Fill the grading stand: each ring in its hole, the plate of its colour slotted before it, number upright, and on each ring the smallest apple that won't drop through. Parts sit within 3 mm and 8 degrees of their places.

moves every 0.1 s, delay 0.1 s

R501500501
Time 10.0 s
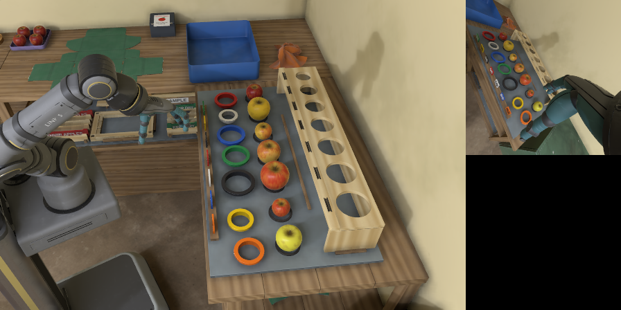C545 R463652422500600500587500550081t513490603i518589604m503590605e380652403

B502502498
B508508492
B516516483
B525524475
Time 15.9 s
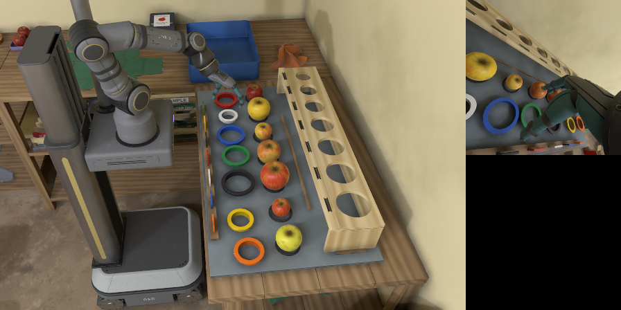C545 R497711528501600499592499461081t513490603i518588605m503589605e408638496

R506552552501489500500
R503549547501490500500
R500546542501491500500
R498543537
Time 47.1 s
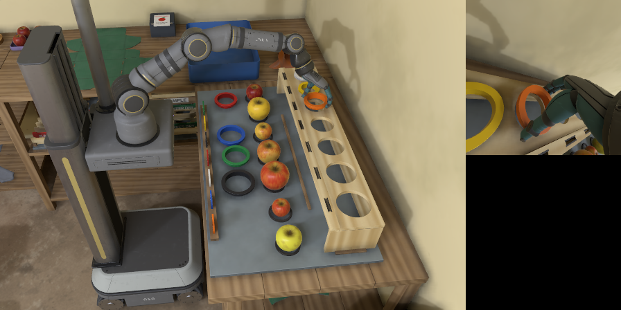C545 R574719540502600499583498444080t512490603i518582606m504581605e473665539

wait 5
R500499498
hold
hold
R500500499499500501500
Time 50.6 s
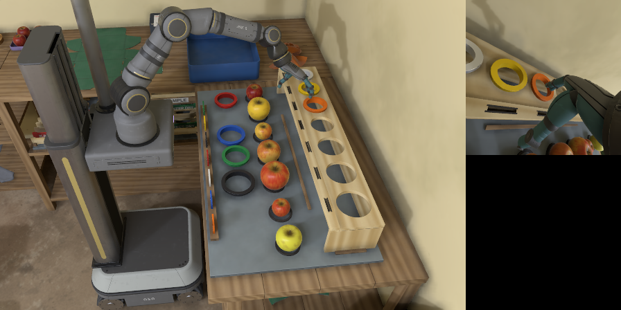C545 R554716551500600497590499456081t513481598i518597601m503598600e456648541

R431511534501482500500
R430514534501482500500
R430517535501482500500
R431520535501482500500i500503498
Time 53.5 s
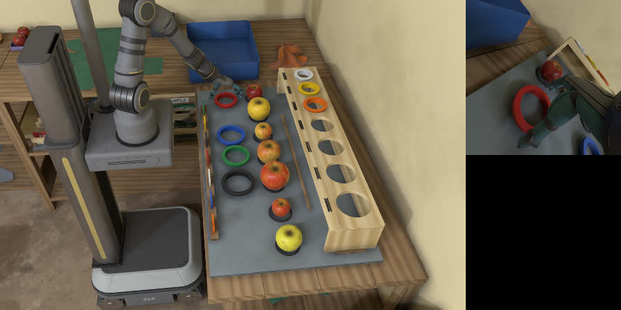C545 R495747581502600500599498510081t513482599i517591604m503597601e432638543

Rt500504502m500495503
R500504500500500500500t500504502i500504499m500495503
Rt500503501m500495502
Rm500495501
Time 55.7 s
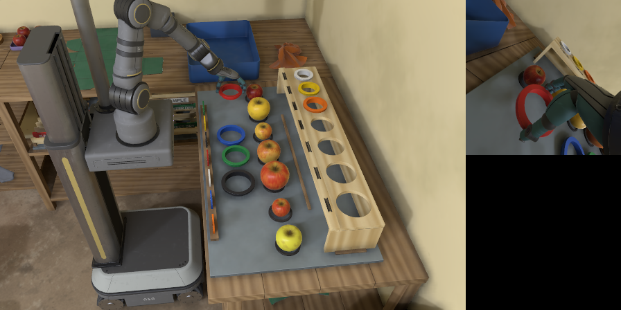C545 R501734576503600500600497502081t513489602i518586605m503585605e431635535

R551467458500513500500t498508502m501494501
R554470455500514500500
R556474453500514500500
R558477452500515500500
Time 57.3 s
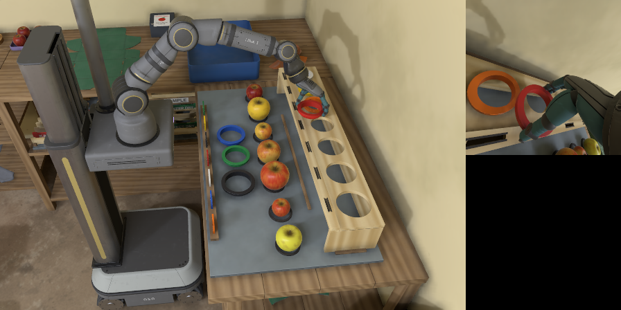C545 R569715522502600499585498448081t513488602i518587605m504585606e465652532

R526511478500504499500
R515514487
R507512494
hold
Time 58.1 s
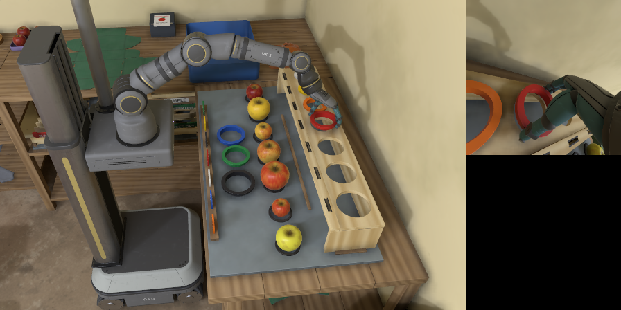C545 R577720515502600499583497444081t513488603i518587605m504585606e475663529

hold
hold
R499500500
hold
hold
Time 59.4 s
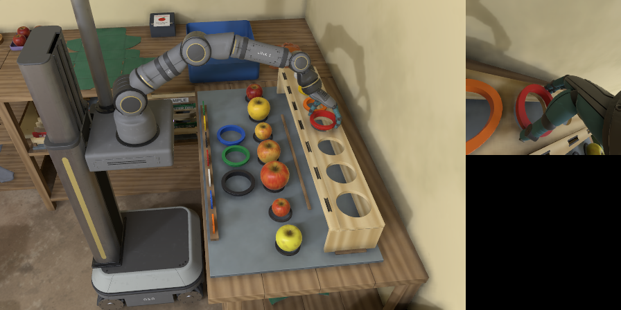C545 R577720515502600499583497444081t513489602i518586605m504585605e474663529

R499505500
R500506500
R500506499
hold
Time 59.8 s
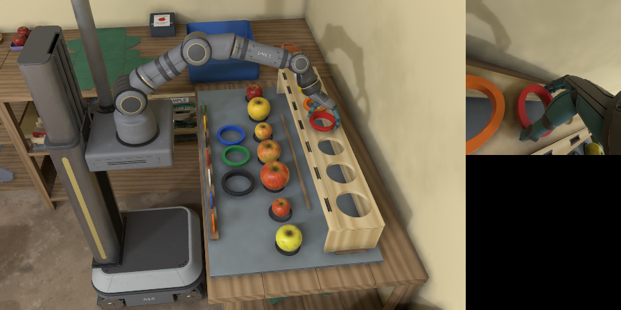C545 R576722515502600497583497444081t513489602i517586605m503585605e475663530

hold
hold
hold
R500501499t499503501i500496501m500497500
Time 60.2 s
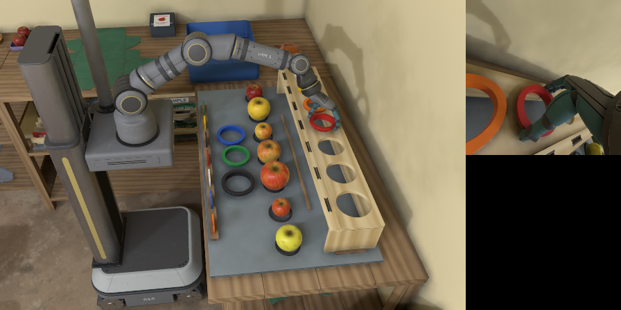C545 R577722515502600497583497444081t513489602i518586605m503585605e475664530

Rt499500500i499500500m500500501
Rt500499500i500501500m500501500
Rt500499499i500502499m500502500
Rt500498499m500502500
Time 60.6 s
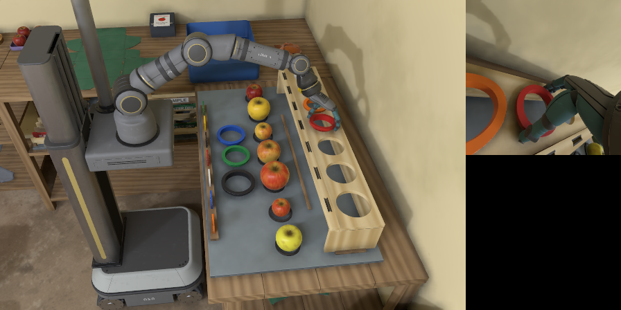C545 R577723515502600497583497444081t513486602i518588605m503586605e475664530

R499497499t499498498i500502499m500503500
R499490500t501492495i500511493m500512494
R497483500t500490494i500517490m500513493
R494478500t499493496i500512493
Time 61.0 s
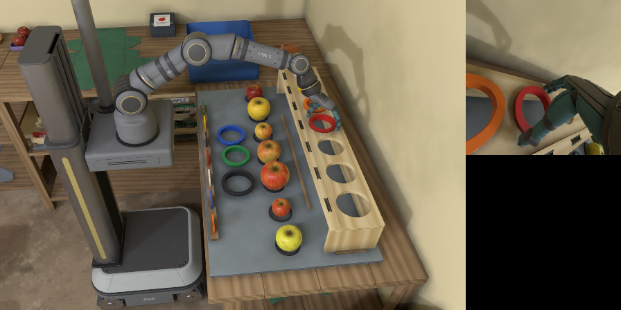C545 R576722515502600497583497444081t513481599i518592603m503593603e475663530

R491477499t499498499i500506497
R492483499t500502501
Rt500502501i500499500
R497496499i500499500
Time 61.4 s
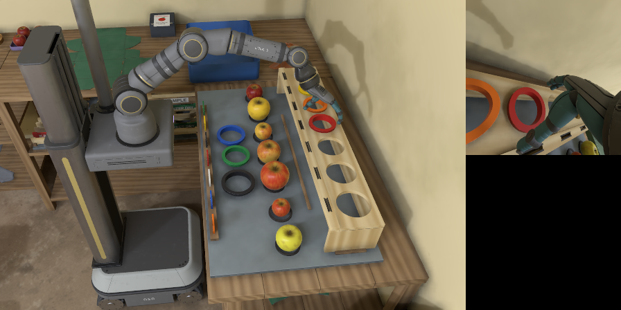C545 R574715515502600497583497444081t513478597i518601598m503601599e472660530

hold
hold
hold
B500499500
B500492500
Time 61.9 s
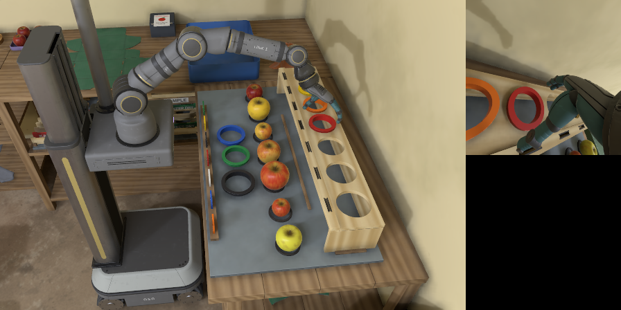C545 R574715515502600497583497444081t513478597i518600598m503601599e472659530

B499478500
B499462501
B498449501
B498441501
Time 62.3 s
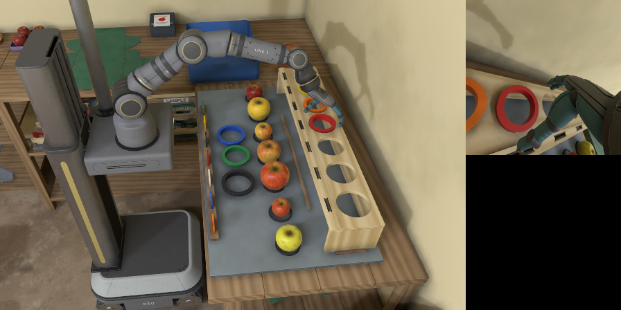C545 R574715508502600497583497444081t513478597i518600598m503601599e472659522

B498437501
B498439501
B498445501
B499455501
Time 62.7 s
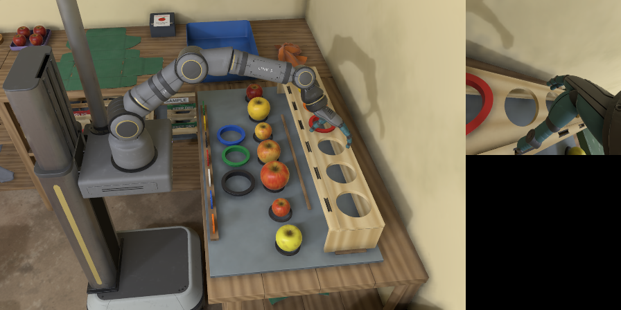C545 R576715484502600497583497444081t513478597i518600598m503601599e474659498

B500469501
B500485501
hold
hold
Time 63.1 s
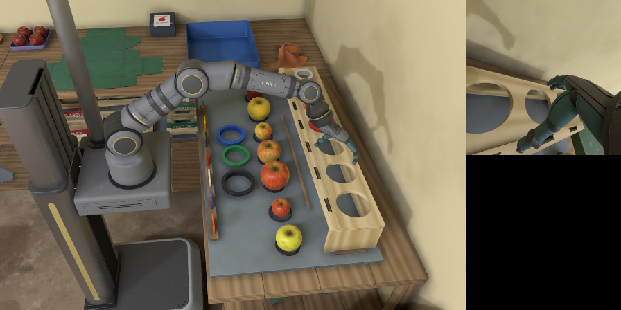C545 R577715470502600498583497445081t513478597i518600598m503601599e475659485

hold
hold
R489497504t500501501i500498501m500498501
R477495510t500507505i500493505m500492505
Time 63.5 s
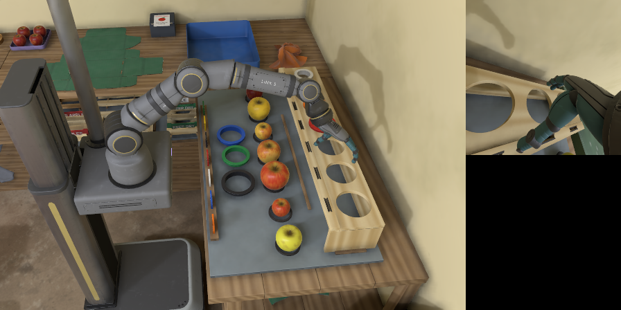C545 R577715471502600497583497445081t513478597i518600598m503601599e475659485

R463497517t500512507i500489507m500488507
R455501520i500488506m500488505
R449507523t500510504i500486504m500488503
R445510525501500501500t500512502i500488502m500489501
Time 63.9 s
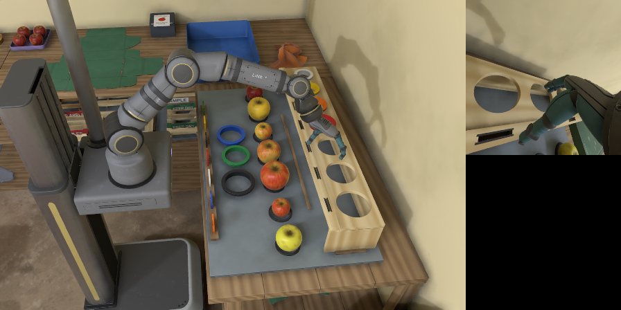C545 R568714475502600497583497445081t513488603i518591603m503591605e467651488

R440514527t500510501i500490500m500487500
R437516529t500510500i500489500m500488500
R434519530501501501500t500511500i500488500m500488500
R434520530t500511500i500487500m500488500
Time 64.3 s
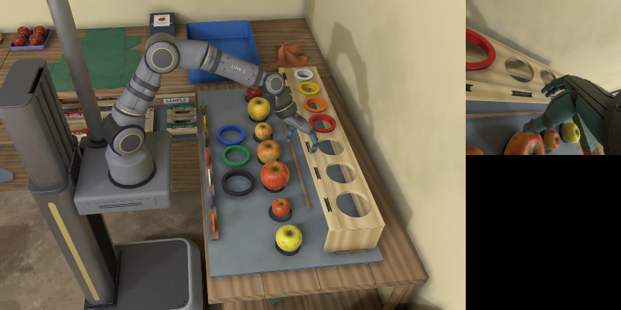C545 R551718483502600498583497445064t513500605i518576605m503576605e454642491

R434522530501501502500t500512500i500489500m500488500
R434523529t500511500i500495500m500495500
R435524529t500501500i500499500m500499500
R435525529501500501500t501509499i500493499m500496499
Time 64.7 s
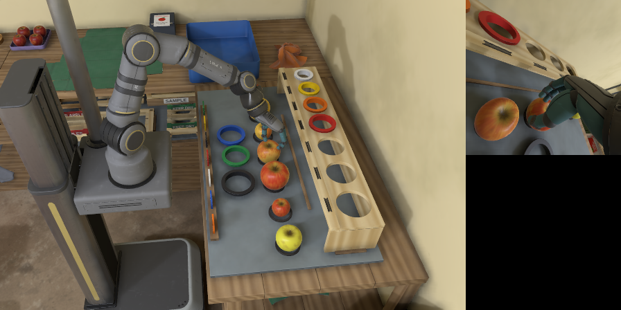C545 R531724492501600499583498444038t512513605i518563605m504563605e441637490

R436527529t500501500i500498500m500498500
R437529529501500501500t500505499i500496499m500498499
R440532527t501518496i500489498m500494499
R446534524t500501500i500501500m500500501
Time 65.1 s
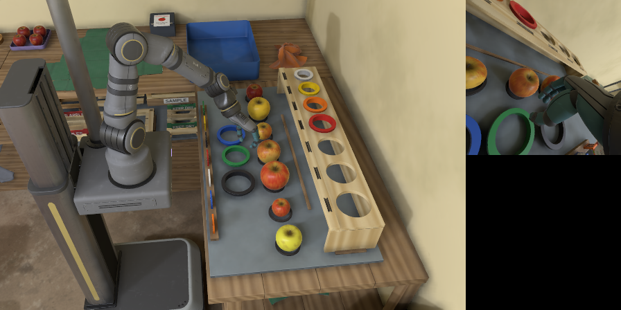C545 R511732501501600499583499444031t513517604i518560605m504561605e434634486

R460534517t500497501i500504501m500501501
R474531510
R487522505
hold
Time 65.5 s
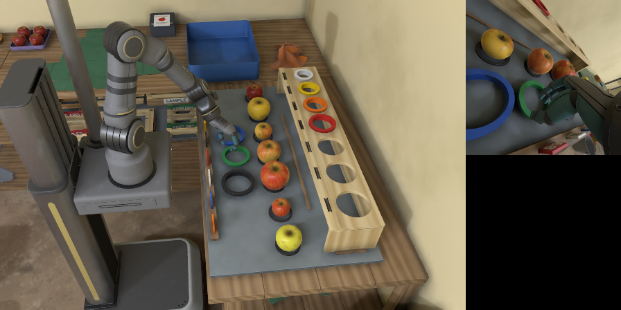C545 R497742508501600499583499444028t513519604i518560605m504561606e433635490

hold
hold
hold
hold
hold
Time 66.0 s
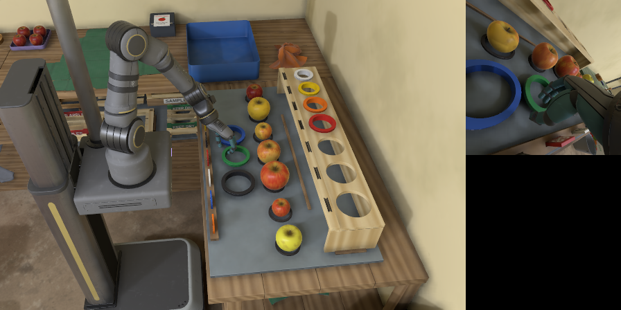C545 R495745509500600500583500444031t513518605i518561605m504561606e434636493

hold
R502500500
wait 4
R500506499501501500500t500506500i500495500m500494500
R500511499
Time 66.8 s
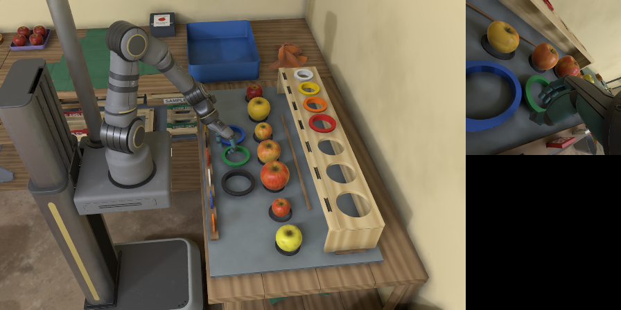C545 R495745509500600500583500444031t513518605i518561605m504561606e434636493

R500511499t500506500i500495500m500494500
Rt500505500i500495500m500494500
Rt500504500i500495500m500494500
Rt500505500i500495500m500494500
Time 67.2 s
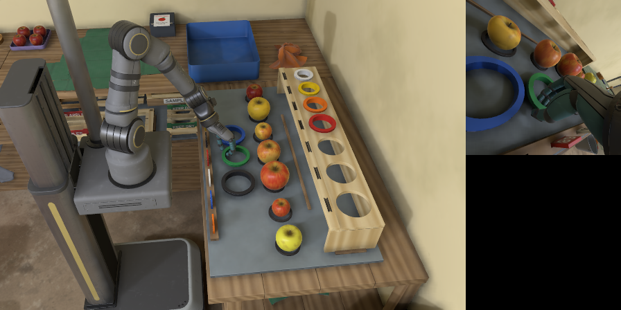C545 R495748509500600500582500443017t513525605i518555605m504553606e435637496

Rt500505500i500494500m500494500
Rt500505500i500494500m500494500
Rt500501500i500494500m500499499
Ri500495500
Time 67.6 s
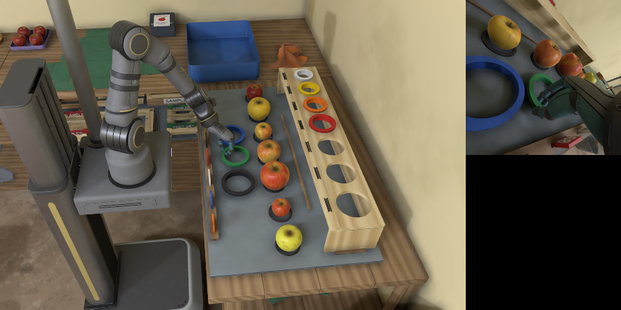C545 R495748509500600500582500443008t513528605i518549606m503548607e435637496

Rt500507498i500497499m500497499
Rt501512496i499496497m500495498
hold
hold
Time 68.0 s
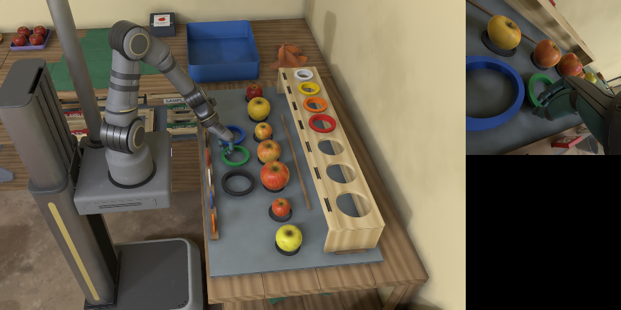C545 R495748509500600500582500443007t513529605i518547605m503548606e435637496

Rt500509497i500495498
hold
hold
hold
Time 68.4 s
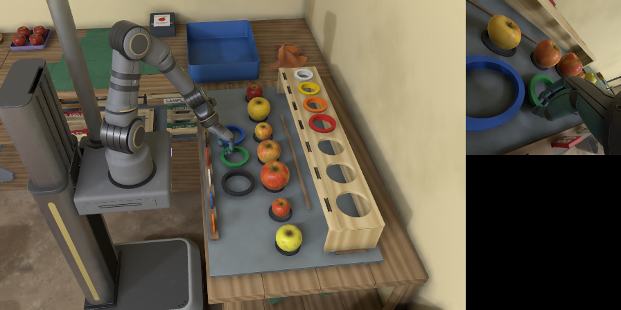C545 R495748509500600500582500443006t513529605i518548605m503547605e435637496

hold
hold
R503484499
R507468499
R517451497
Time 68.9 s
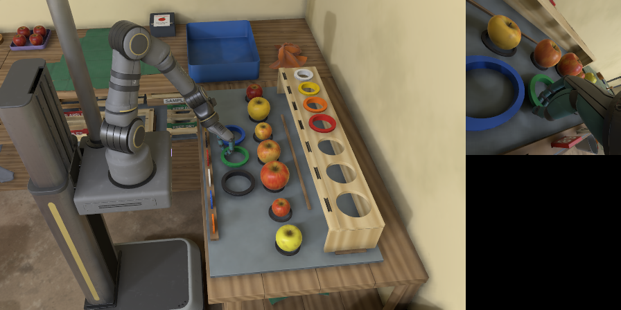C545 R495748509500600500582500443006t513529605i518548605m503547605e435637496

R529444494
R542444491
R553448489t499510497i500493498m500495498
R561455488t499512497
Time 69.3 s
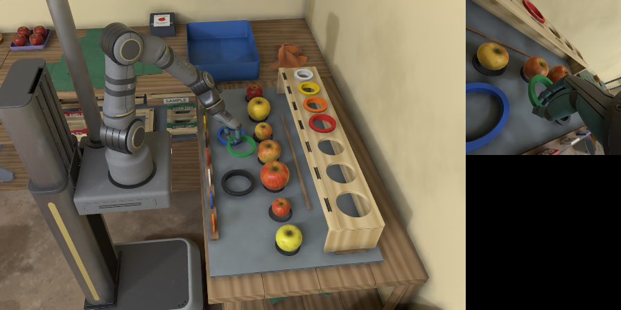C545 R502733508500600501582500443006t513529605i518548605m503547605e432634485

R567462487m501494498
R570468487t500512496
R572473486
R573477486
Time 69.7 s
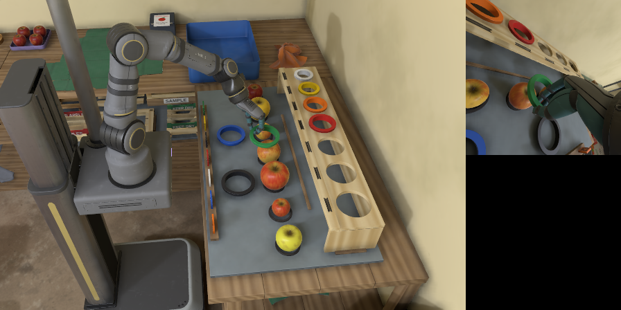C545 R521720504499600501582501443006t513529605i518548605m504548606e436635487

R573481486
R571486486
R569490487
R564494488500499499500
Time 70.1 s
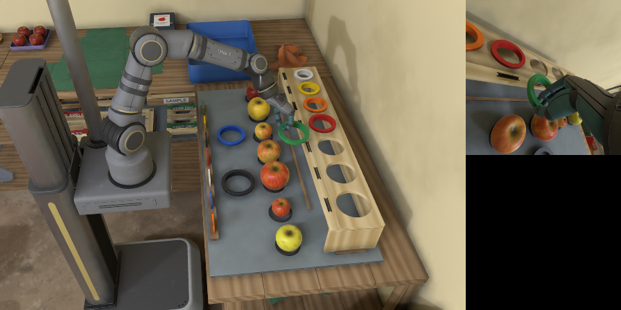C545 R543713500499600500582501443006t513530605i518548605m504548606e449641494

R560497489
R554501490
R546506491t501511496m500493496
R533512493
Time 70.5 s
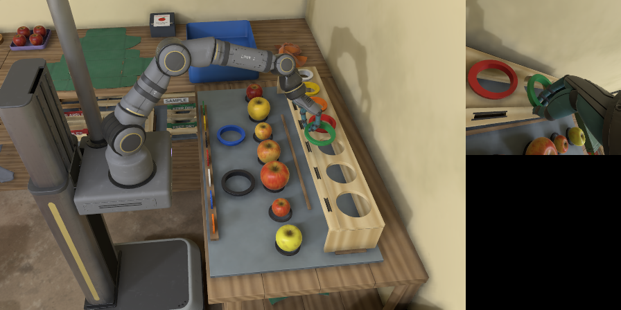C545 R562712497500600500583500444006t513530605i518548605m504548606e463651496

R519515496
R508513498
hold
R501503499
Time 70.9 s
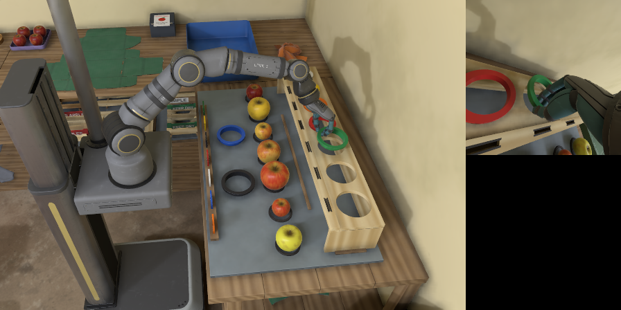C545 R571716496500600500583500444006t513529604i518548605m504547605e470658495

hold
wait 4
R499499499
hold
hold
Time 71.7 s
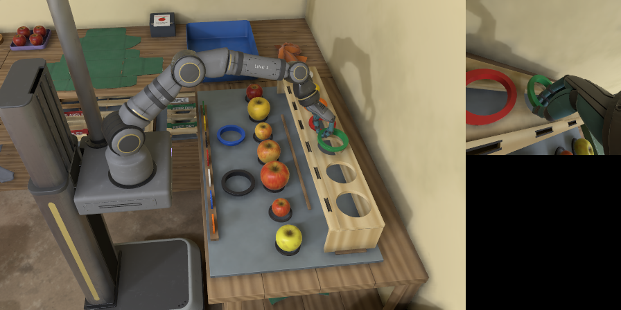C545 R571717496500600500583500444006t513529604i518548605m504547605e471658496

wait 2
R500501498
R499503498499500501500
R499505497
R499506497
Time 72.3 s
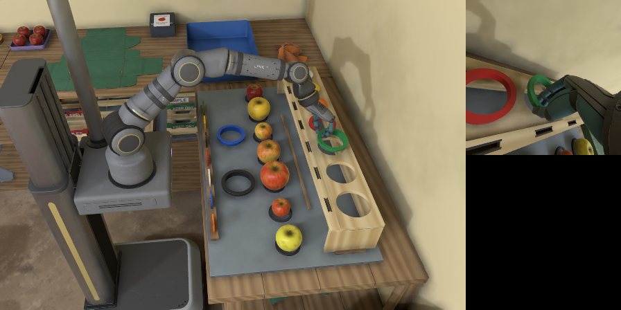C545 R571717495500600500583500444006t513529604i518548605m504547605e471658496

R500507498
R500507499499500499500
R500507499499500498500
R500507500
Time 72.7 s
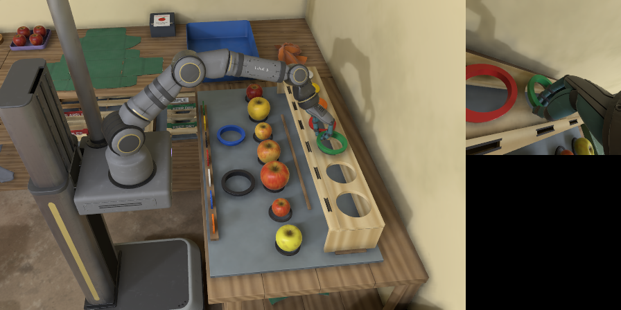C545 R570719495499600499583500444006t513529604i518548605m504547605e471659496

R500507500499500497500
R500507500
R500505500499500498500
R499503499499500499500
